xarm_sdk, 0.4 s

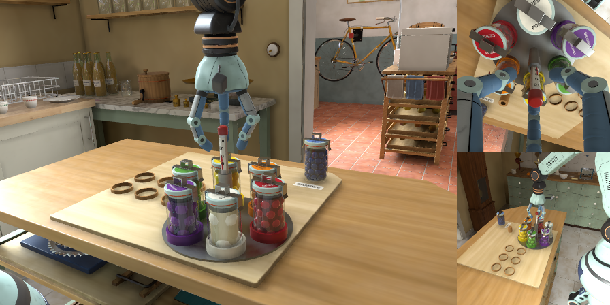R 415 -154 184, 2 2 -100, -1 100 2, 50, tips 0 -34 147, 28 16 147, -28 17 147. Base. Camera -143 -511 366, 81 51 -30, 52 -85 -4
arm.set_servo_cartesian([414.7, -154.1, 184.2, 178.9, 1.0, -179.7])
arm.set_gripper_position(298)
arm.move_thumb(0.0, -34.1, 147.0)
arm.move_index(28.0, 16.1, 147.0)
arm.move_middle(-28.0, 16.5, 146.6)
base.move(0.0, 0.0, 0.0)

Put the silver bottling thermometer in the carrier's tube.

arm.set_servo_cartesian([406.7, -150.8, 268.7, 178.9, 1.0, -179.7])
arm.set_gripper_position(591)
arm.move_thumb(0.0, -57.7, 146.7)
arm.move_index(49.9, 28.5, 146.7)
arm.move_middle(-50.0, 29.0, 146.3)
